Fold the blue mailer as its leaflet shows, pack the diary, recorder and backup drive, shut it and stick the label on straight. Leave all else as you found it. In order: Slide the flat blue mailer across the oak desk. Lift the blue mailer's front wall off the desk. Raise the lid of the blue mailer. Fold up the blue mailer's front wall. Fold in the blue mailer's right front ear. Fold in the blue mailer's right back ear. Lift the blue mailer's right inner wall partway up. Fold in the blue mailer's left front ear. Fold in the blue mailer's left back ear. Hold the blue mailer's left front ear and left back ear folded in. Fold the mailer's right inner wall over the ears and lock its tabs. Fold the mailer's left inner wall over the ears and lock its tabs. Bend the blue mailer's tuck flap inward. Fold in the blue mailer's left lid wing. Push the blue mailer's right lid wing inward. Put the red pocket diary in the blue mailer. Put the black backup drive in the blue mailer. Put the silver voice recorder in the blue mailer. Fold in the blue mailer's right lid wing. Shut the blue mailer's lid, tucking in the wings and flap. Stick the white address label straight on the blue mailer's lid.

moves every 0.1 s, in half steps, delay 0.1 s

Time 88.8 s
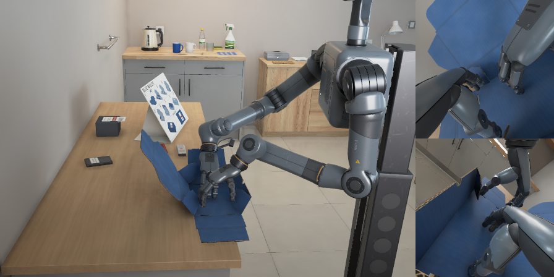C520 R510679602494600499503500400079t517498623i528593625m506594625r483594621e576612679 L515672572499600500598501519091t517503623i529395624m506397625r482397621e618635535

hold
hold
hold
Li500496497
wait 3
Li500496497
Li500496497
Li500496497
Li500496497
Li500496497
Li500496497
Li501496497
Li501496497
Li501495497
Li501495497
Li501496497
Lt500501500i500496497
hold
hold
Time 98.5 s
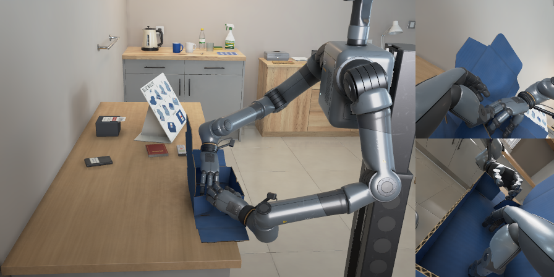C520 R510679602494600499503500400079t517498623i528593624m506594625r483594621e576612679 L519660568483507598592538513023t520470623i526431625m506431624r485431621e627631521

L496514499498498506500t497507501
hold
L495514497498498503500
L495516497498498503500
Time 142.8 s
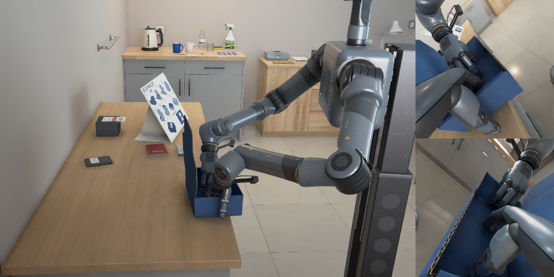C520 R511679601494600499503500400079t517498623i528594625m506594624r483594621e577613678 L517676562492600499516501401048t517497625i525432625m506432625r486434621e589607486

L496498495t500495500
Lt500495500i499507499m500505499r500502499
Lt500495500i499508498m500505499
L495506497t500494499i499510497m500506498r500502499
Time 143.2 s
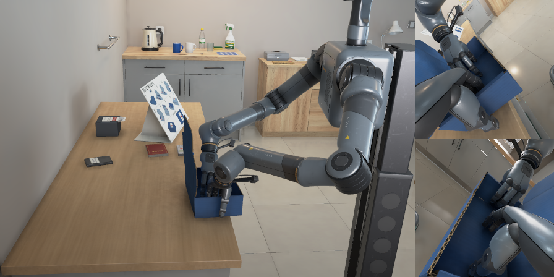C520 R511679601494600499503500400079t517498623i528594625m506594624r483594621e577613678 L517675562493600499516500401040t517490625i525433625m506433625r486435621e589607485

L496512495t500493499i499511497m500508498
L494514494t500485497i498519497m500516498
L495514492t500486497i498519497m500515498
Li498517496r500501500
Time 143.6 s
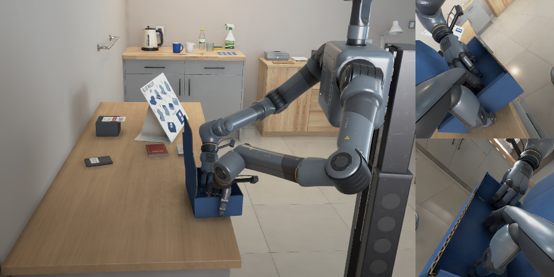C520 R511679601494600500503500400079t517498623i528594625m506594624r483594621e577613678 L517675563492600500516501401022t517478623i525439625m506439625r486436620e589607486

Lt501492498i499515495m500511496
L497516483t501490498i499515494
Lt501489498r500501500
Lt501488497i499516494m500511496
Lt501486497r500501500
Lt501485497i499516494r500501500
Li499517493m500511495r500502500
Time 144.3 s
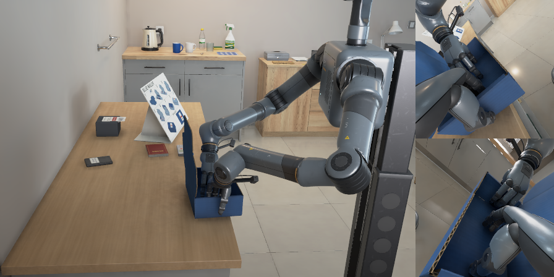C520 R511679601494600500503500400079t517499623i528595624m506594624r483594621e577613678 L517675563492600500516502401020t517478623i525441625m506441625r486438620e589607486

Lt502484496i499518493m500512495
L495512485t502483496r500502500
L495508485t502482496i498519493r500502500
L495504485t502481495i498519492m500513495
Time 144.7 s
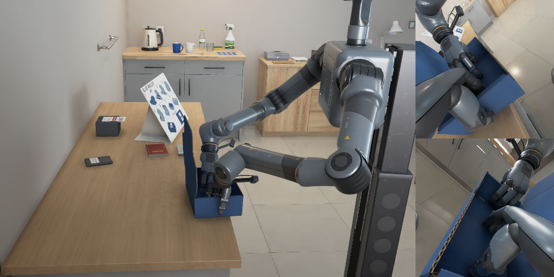C520 R511679601494600500503500400079t517499623i528595624m506594624r483594621e577613678 L517675563492600500516501401020t517477623i525441625m506441625r486440620e589607486

L497502486t502480495i498520492r500502499
L498500489r500502499
Li499517493
L495500497t503476492i498522492m500516495
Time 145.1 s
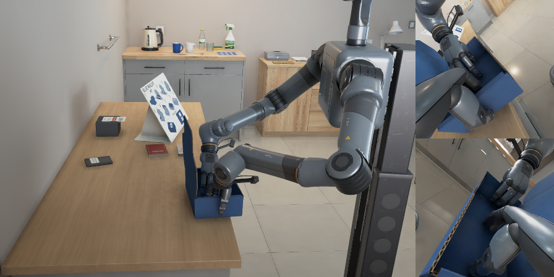C520 R511679601494600500503500400079t517499623i528595624m506594624r483594621e577613678 L517675561493600499516500401009t517473622i524448624m506447624r486442619e590607485

L494502501m500512497
L494506501t503477492
R501530510 L494512501t503475491
L494514498i499515493
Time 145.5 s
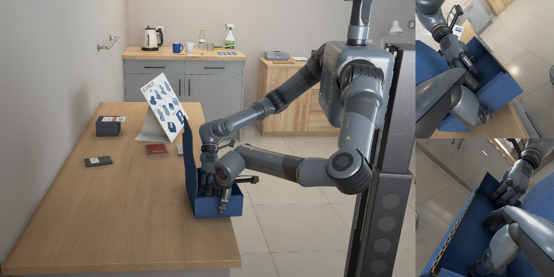C520 R511679601494600500503500400079t517499623i528595624m506594624r483594621e577613678 L517675561493600499516500401004t517472623i524453624m506452625r486443619e590607485

L494514498
L494516498
hold
hold
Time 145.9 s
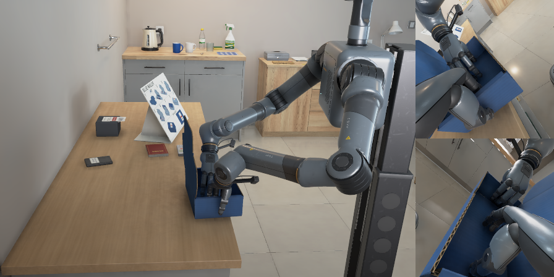C520 R511679601494600500503500400079t517499623i528596624m506595624r483594621e577613678 L517676561492600499516500401003t517473623i523453624m506452625r486443619e590607486

hold
R500528507 L494514498
R500524507
R498516506 L495512497
R495504504 L492510497i499514493m500510494
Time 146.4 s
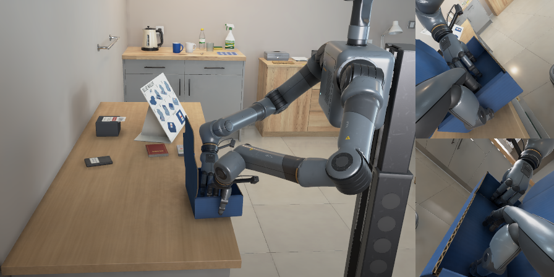C520 R511679601494600500503500400079t517499623i528596624m506595624r483594621e577613678 L517676561492600499516500401003t517473623i523453624m506453625r486443619e589607486

R488492500 L486508496
R474486492 L472506489500502500500
R462484485500502500500t500499500 L458504484500504500500
R452492478 L445504478501506498500
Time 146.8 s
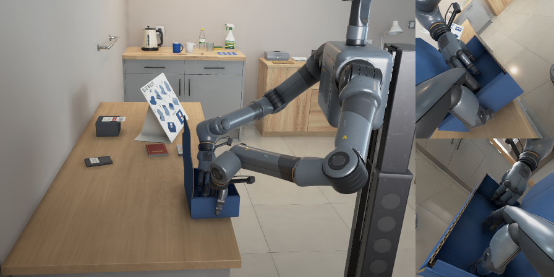C520 R507677600495600500502500400077t517501623i528594625m506594624r483594621e575612677 L513676560493600499515500401004t517473623i523453624m506452625r486443619e588606486

R446498477500502500500 L436504477501506498500
R443502477 L433504478500506500500
R448506480500502500500 L438504478500506500500i499513494m500511493
R462512485 L452504483
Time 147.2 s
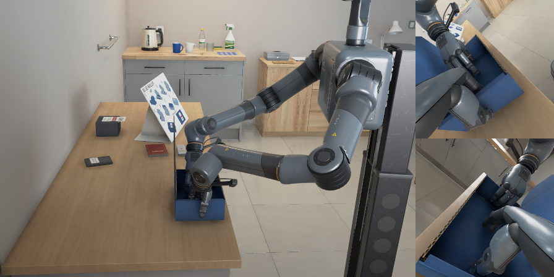C520 R497676596495600500501500400077t517500623i528594625m506594624r483594621e568609668 L502676556493600499511500401004t516473623i523453624m506452625r486443619e579606490

R475520491 L469504489
R489526495499502502500 L486504496
R497524498
R501528503t499502501i500501500
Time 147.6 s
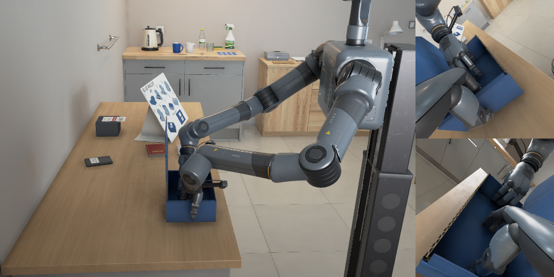C520 R491679593495600499500499400079t517498623i528593625m506594624r483594621e564606659 L495675553493600500509500400004t516473623i523453624m506452624r486443619e574606493

L497504501500502500500
R499530504
Rt500504501
Ri500503500
R498530506t500505501
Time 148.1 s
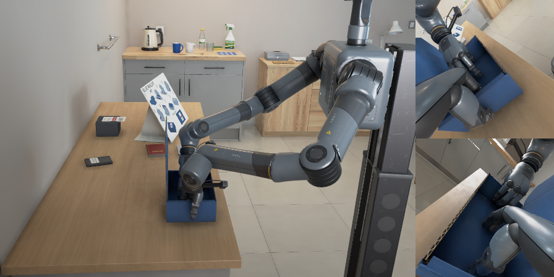C520 R491679593495600499500499400079t517497623i528592625m506594624r483594621e564606659 L495675553493600500508500400004t516473623i523453624m506452624r486443619e574606493

Ri500504500 Lt503480495i499510496m500509495
Rt499505500 Lt501493499i500503499m500503499
Rt499505500 Lt500501500i500499500m500499500r500499500
Rt499506500i500504499 Lr500498500
L497506498t500501499i500498500m500498499r500497500
Rt499506501 Lt500501499i500496501m500497499r500497500
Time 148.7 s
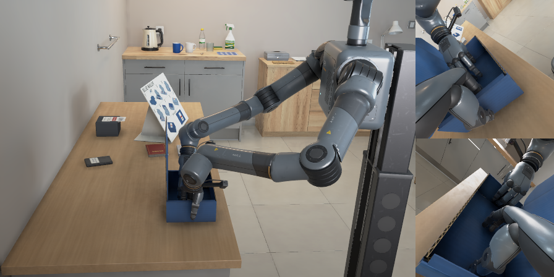C520 R491679593495600500500500400079t517498623i528593625m506594624r483594621e563606659 L495675553493600500508500400007t516476623i523453624m506451625r486442619e574606493

Lt501504500i501491501m500492500r499494501
Lt501509501i502479500m500486501r499489501
R501530503500500500500t499506501 Lt501512501i503473498m500484500r499488501
Rt498507501 Lt500513500i502480499m500483500r499486501
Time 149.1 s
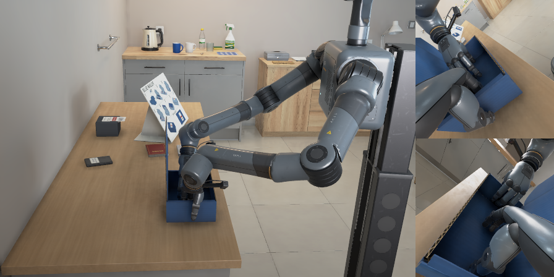C520 R491679593495600500500500400079t517498623i528594624m506594624r483594621e563606659 L495676553493600499508500400020t517480623i524445625m506443624r486435620e574606493

Ri500504500 Lt500507500i501487500m500486500r499488501
Lt500502500i500495501m500489500r499493500
Rt498507501 Lt500497500m500494500r500499500
Rt498507501 Lt500496500r500502500
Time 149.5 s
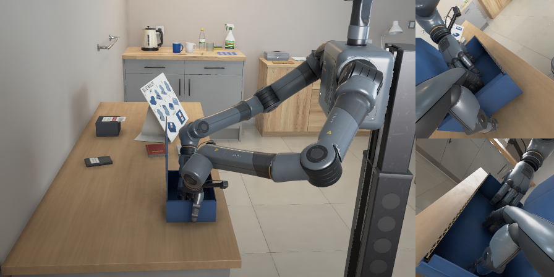C520 R491679593494600500500500400079t517499624i528594625m506594624r483594621e563606659 L495676553493600499508500400050t517491623i526423624m506426624r484420621e574606493

R499530502 Lt500495500
hold
L493502500
Rt498507500
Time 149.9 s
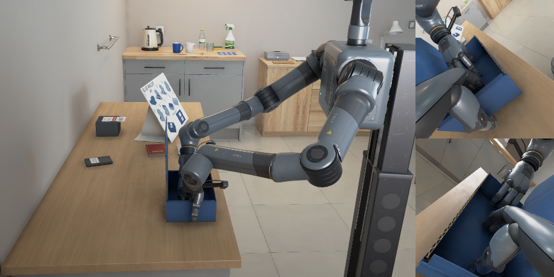C520 R491679593495600500500500400078t517499624i528594625m506594624r483594621e563606659 L495675553493600500508500400048t517486623i526422624m506422624r485421621e574606493

L494502498
L494502498
Ri500503500 L494500498
Rt498508501 L495490497
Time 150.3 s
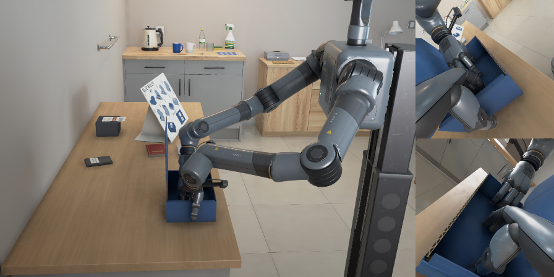C520 R491679593495600500500500400078t517499623i528594625m506594624r483594621e563606659 L495675553493600499508500400047t517485623i526422624m506421624r485421621e574605493

L494474494
L494452491
L493434488
Rt497508501 L494432484502496497500
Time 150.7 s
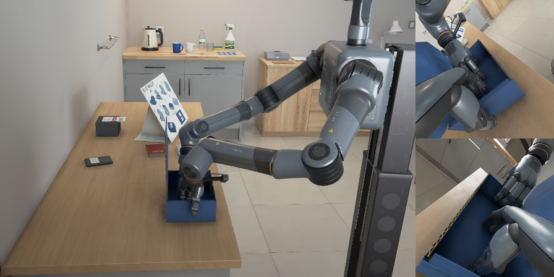C520 R491679593495600500500500400078t517499623i528594625m506594624r483594621e563606659 L495670553493600500508500400047t517485623i526422624m506421624r485421621e575603490

L496440481504492491500
L498454477508488484500
L498468475513484477500
L499478468513480473500
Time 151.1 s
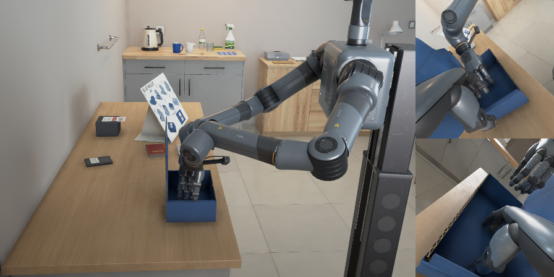C520 R491679593495600500500500400078t517499624i528594625m506594624r483594621e563606659 L496654549498600502514503401047t517485623i526422624m506421624r485421621e576598486

L499480468513478473500
L501482469513478473500
L500482467513478473500
Rt497508500 L500482467513476473500
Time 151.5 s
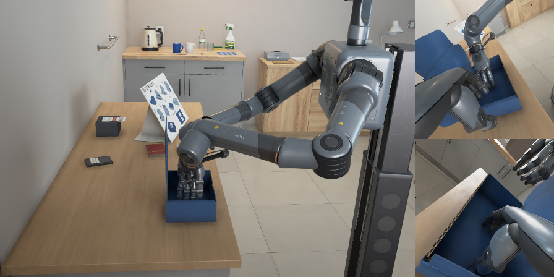C520 R491679593495600500500500400078t517499624i528594625m506594624r483594621e563606659 L497649543514598512528507404047t517485623i526422624m506421624r485421621e577596484

L498482470515476474500
L490478475515476477500
L482474481518476480500
L473468487520474484500e502492494
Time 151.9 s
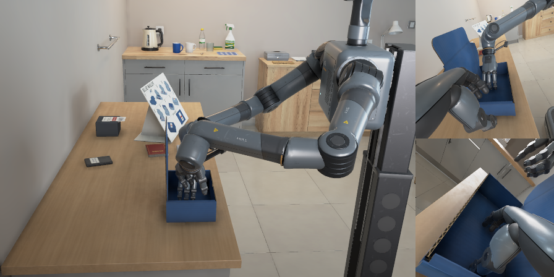C520 R491679593495600500500500400078t517499623i528594625m506594624r483594621e563606659 L499643537529592526547510412047t517485623i526422624m506421624r485421621e579594482

Rt497509501 L465464491520472487500
Ri500502499 L460462495519470489500
L462462496521470490500
L462462496521472490500
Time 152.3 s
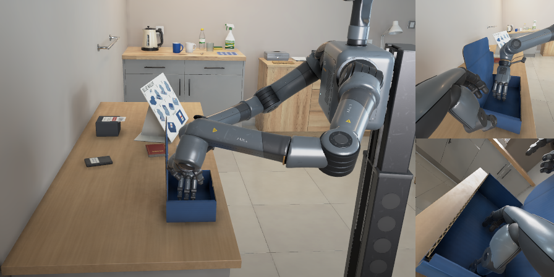C520 R491679593495600500500500400078t517499623i528594625m506594624r483594621e563606659 L493633536531583547567516427047t517485623i526422624m506421624r485422621e579593481

L462462496521472490500
L462462496520470492500
L462462496520470492500
L463464498521472490500
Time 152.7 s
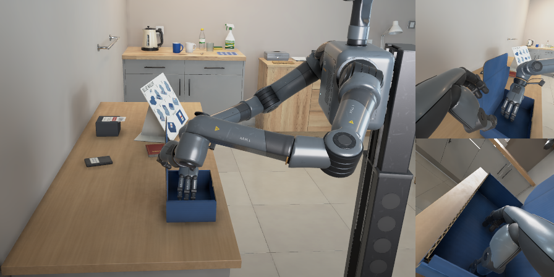C520 R491679593495600500500500400078t517499623i528594624m506594624r483594621e563606659 L486624536524572565582521447047t517485623i526422624m506421624r485422621e581593480

Rt497510501 L463462498521472490500
L463464498519472489500
Rm500501501 L465466499518472490500e509488489
Ri500502501 L472476499514478493500e508488491
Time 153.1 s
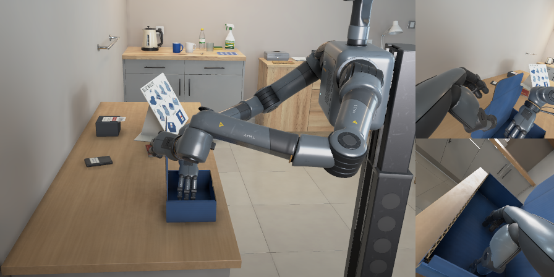C520 R491679593495600500500500400078t517499624i528594624m506594624r483594621e563606659 L479614536513560579593521469047t517485623i526422624m506421624r485422621e582592479

L478486497510486495500e506492494
L484494499
Rt497510500 L488504500503498499500
L491506499
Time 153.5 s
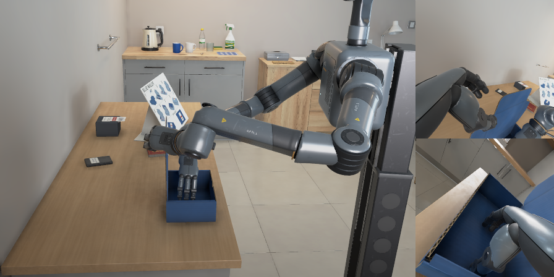C520 R491679593494600500500500400078t516500624i528594625m506594625r483594621e564607659 L476609537506553584596519482047t517485623i526422624m506421624r485422621e583590478

hold
Ri500502499
Rt498508501
Rt499508501 L491508496
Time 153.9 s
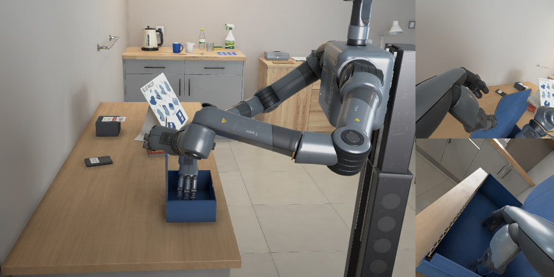C520 R491679593494600500500500400077t515501623i528594625m506594625r483594621e564607659 L476609537505553585596520482047t517485623i526422624m506421624r485422621e584591478

hold
L489508498
Rt500508501m500501500
hold
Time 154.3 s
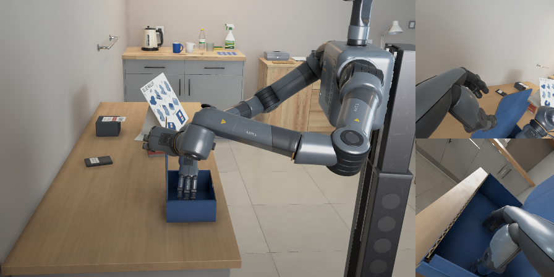C520 R491679593494600500500500400077t515500624i528594625m506594625r483594621e564607659 L475609536505553585596520482047t517485623i526422624m506421624r485422621e583591478

L493504500
Rt500507501 L493504503
R501530503 L492508512
Rt501507501i500501500 L491512525
L490514544
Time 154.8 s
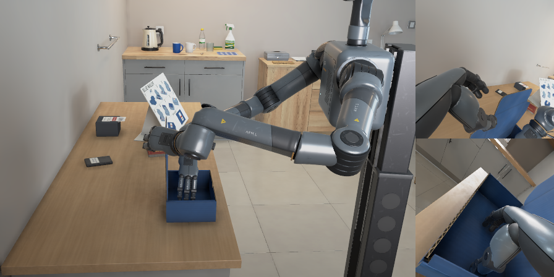C520 R491679593494600500500500400077t516500624i528594625m506594625r483594621e563606659 L475609537505553585596520482047t517485623i526422624m506421624r485422621e583591478

L489516557500502500500
Rt501506500 L490518563
L489516560
L491514547500500500500
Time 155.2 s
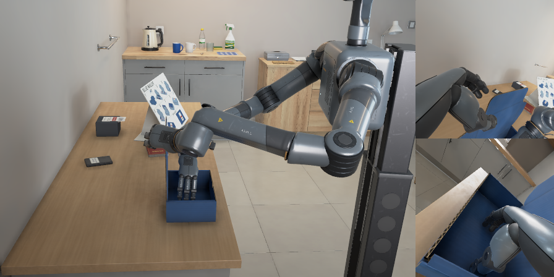C520 R491679593494600500500500400077t516500624i528594625m506594625r483594621e563606659 L475612549506553585596520481047t517485623i526422624m506421624r485422621e580593480

Rt501506501 L492510531
Rm500501500
Rt502506501 L493506503500500500500
hold
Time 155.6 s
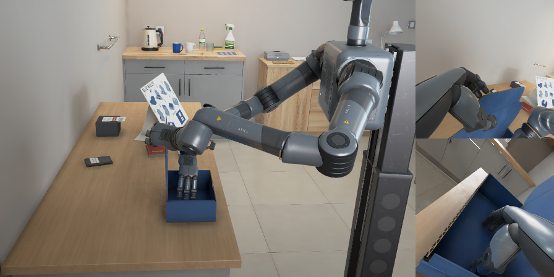C520 R491679593494600500500500400077t516500623i528594625m506594624r483594621e563606659 L474613556506553584596520481047t517485623i526422624m506421624r485422621e579594482

hold
Lt500496500i500504500m500504500r500504500
Rt502505501i500501501 L494504498500500500500t500495500r500505500
Li500504500m500504500r500505500
L494504498499500502500t500496500i500504500m500504500r500505500
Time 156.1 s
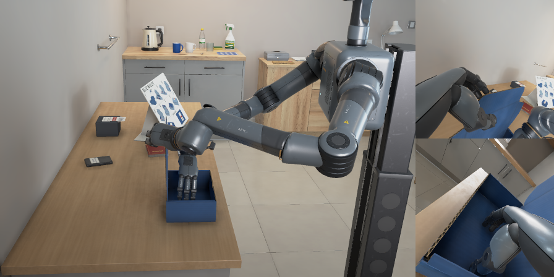C520 R491679593494600500501500400077t516500624i528594625m506594624r483594621e563606659 L474613556506553584596521480041t517482623i526425624m506424624r485425621e579594482

L492506497501500503500t500497500i500504500m500504500r500505500
Rm500499500 L492506497501500503500t500496500i500504500m500504500r500505500
Ri500501499 Lt500496500i500504500m500504500r500505500
L493504500499500502500t500496500i500504500m500504500r500505500
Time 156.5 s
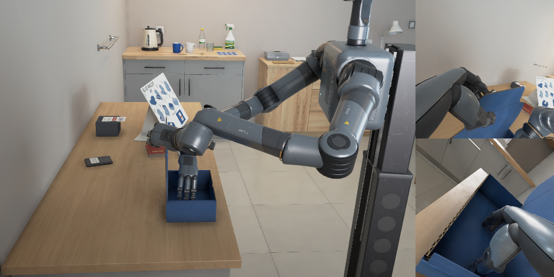C520 R491679593494600500501500400077t516500624i528593626m506595624r483594621e563606659 L474613556505553584595522480034t517479623i526429624m506429624r485430621e579594482

Rt503505501i500502499 L496504499501500503500t500496500i500504500m500504500r500505500
L496504499501500503500t500496500i500504500m500504500r500505500
L493504500501500503500t500496500i500504500m500504500r500505500
Rt503505500 L493504500499500504500t500496500i500504500m500504500r500505500
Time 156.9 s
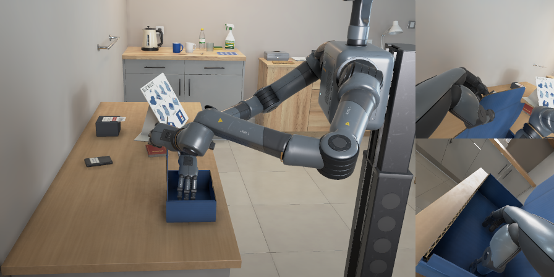C520 R491679593494600500501500400077t516500624i528594625m506594624r483594621e563606659 L475613556503554584595525480023t517474623i525434624m506434624r486437621e580595482

L496506499499500509500t500496500i500504500m500504500r500505500
Rt503504500 L500506500499500516500t500496500i500504500m500504500r500505500
L506506499499500528500t500496500i500505500m500504500r500505500e525522502
L510506499496500538500t500496500i500505500m500504500r500505500
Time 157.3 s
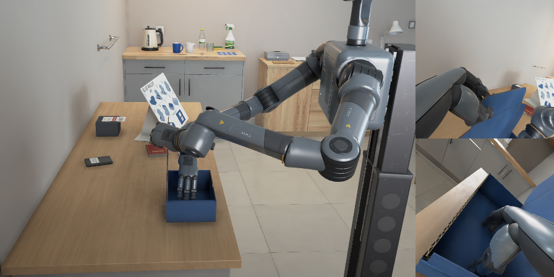C520 R491679593494600500501500400078t517500623i528594624m506594624r483594621e563606659 L474613556500554584593530480015t517469624i525438625m506438624r486442621e581597482

L512508500496500543500t500496500i499505500m500504500
Rt503504501 L512510500497500546500t500496500i500499500m500504500
L512514500497500548500t500501500m500504500r500501500
L512518500497500548500t499501500i500500499m500505500
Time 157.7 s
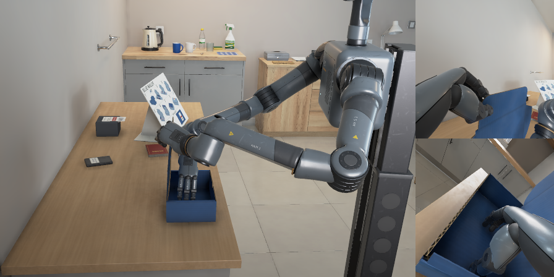C520 R491679593494600500501500400078t517500623i528594624m506594624r483594621e563606658 L478614556482554582578559479006t517465624i525441626m506444624r487448621e589607486

L512522500497500548500t499494498i499509498m500500499r500501500
Rt503504501 L512524500497500548500t501481494i499516496m500502498
L512530500497500546500t502472488i498522492m500504497
L511536502497502546500t502472487i498525490m500506497e510538561
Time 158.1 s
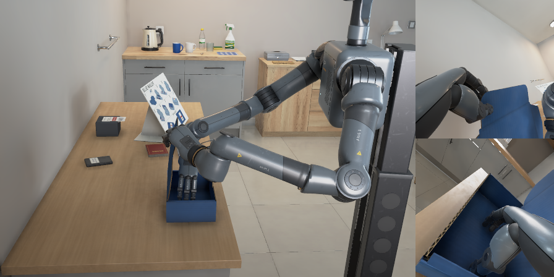C520 R491679593494600500501500400078t517500623i528594624m506594624r483594621e563606658 L481616557462545581551583478004t519463623i525437626m506447623r487449621e596622499

Rt503504501 L506538502495502547500t500476489i498527489r500501500
L503542502495502547500i498528488m500504498
L501550503495502547500t499480491
Rt503504501i500501501 L497554501495500547500t499481491m500506497
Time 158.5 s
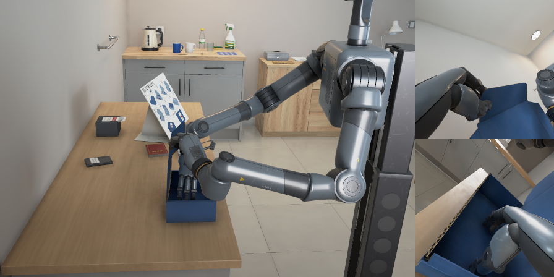C520 R491679593494600500501500400077t517500624i528594624m506594624r483594621e563606658 L484620557449530580519595476000t520456621i525437626m506449622r487450621e597629512

L490552501494500546500
L486552500493502543500i498523490m500509495
Rt503503501 L484548499494502539500t500479490m500511495r500504498
L483542501496502531500
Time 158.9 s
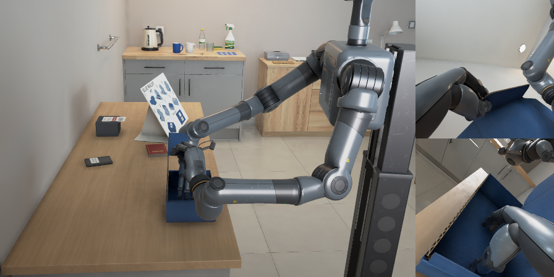C520 R491679593494600500501500400077t517500624i528594625m506594624r483594621e563606658 L484627557440512580483595474000t518458622i524442625m506445623r487448622e590630521

L486534500498502518500i498519491m500513494r501508496
Ri500502499 L488528500497502505500
Rt503502500 L490522501497502498500t502477489i499517492
hold
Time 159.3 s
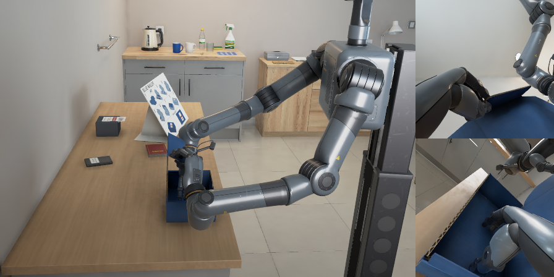C520 R491679593494600500501500400077t517500624i528594625m506594624r483594621e563606658 L483630557439500579466590473000t517459623i524444624m506445624r487446622e583628523

hold
hold
L494518498498502489500t502482492i499512495m500510495r501506497
Rt504502500 L496514499499502483500t501494498i500504499m500504499r500502499
L499508497499502476500t500501500i500499500m500499500r500499500e529508485
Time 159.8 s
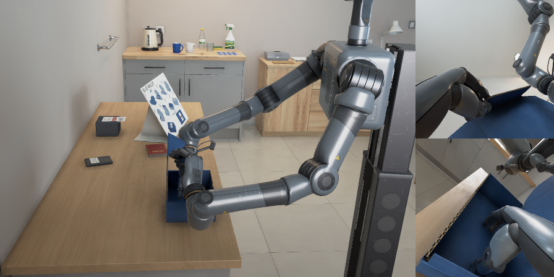C520 R491679593494600500501500400077t517500624i528594625m506594624r483594621e563606658 L483630557439501579466590473000t517459623i524444624m506445624r487446622e583628523

L502502497499504468500t500501500i500499500m500499500
L503496495501504465500t500501500i500499500m500499500r500499500
L504492491502502463500t500502499i500499499m500499499r500500499
L504488479503500459500t500507500i500496499m500496499r500496500
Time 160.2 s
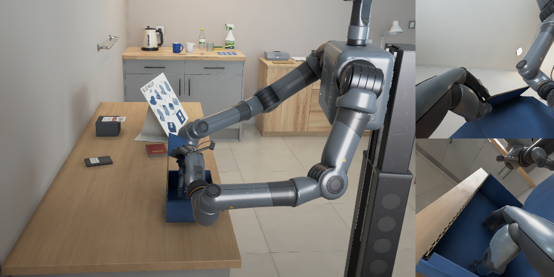C520 R491679593494600500501500400078t517500623i528594625m506594624r483594621e563606658 L485629556441512580483595473003t517461623i525441625m506441625r487442623e590630520

L503484466503500454500t500513501i501489499m500491499r499490499
Rt503502501 L500482457505500453500t500517501i502483499m500484499r499486499
L496486455505500453500t500519501i502479498m500483500r499486499e525480440
L489494462503502452500t500519500i502479498m500483501r499485500
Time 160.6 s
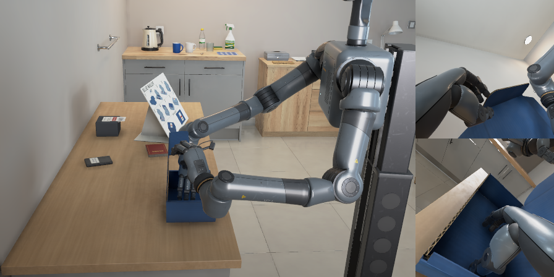C520 R491679593494600500501500400078t517500623i528594625m506594624r483594621e563606658 L486626550447529580514596475026t517473623i526429624m506431624r486433622e598629513

L484502470501502451500t500519500i501485500m500483501r498482500
L478512479500500452500i501494502
L474520485500500452500m500494500r499490499
L471524486498500451500
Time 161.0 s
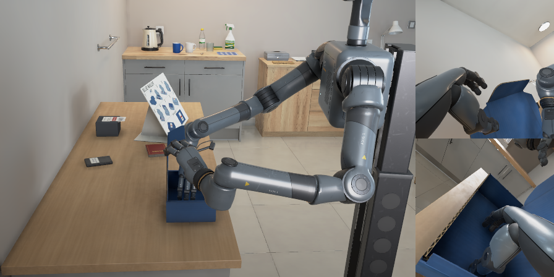C520 R491679593494600500501500400078t517499624i528593625m506594624r483594621e563606658 L485626543462545581547585475070t517495624i528407624m506410625r484413621e599623500

L474526485497500453500i500501500r500498500
L477526485497500453500
L475528486498500451500e469454460
L475530486498500451500
